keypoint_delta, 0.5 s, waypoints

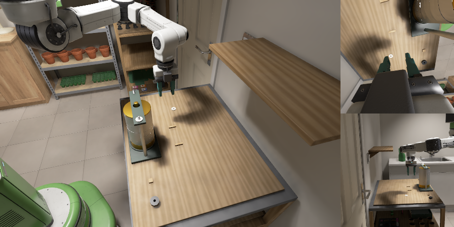R -26 471 660, -1 100 0, -97 -1 -22, 44. Base. Camera 658, -1 67 74, 100 2 0

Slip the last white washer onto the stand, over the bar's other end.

R532631583501500499501501502 B500500500
